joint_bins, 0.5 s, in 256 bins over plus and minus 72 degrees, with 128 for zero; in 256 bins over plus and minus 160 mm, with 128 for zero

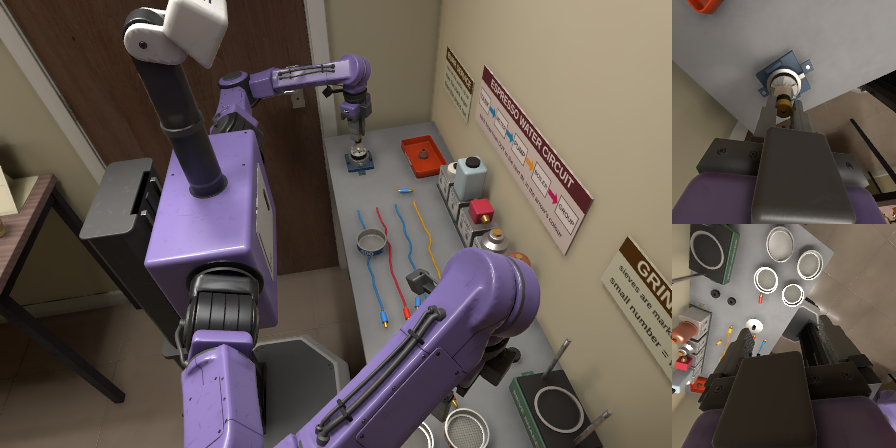R joints 159 75 49 109 -10 -143 138, 399 -381 322, 0 0 -100, -77 -64 0, 94. L joints 125 102 60 113 -54 -119 13, 380 489 115, 0 0 -100, -65 -76 0, 23. Torso joints 725. Base. Camera 259 -596 888, 1 68 -73, 99 -11 -9

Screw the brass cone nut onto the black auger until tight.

128 128 128 128 128 128 128 255 128 128 129 128 129 127 128 114 128 128 128 128
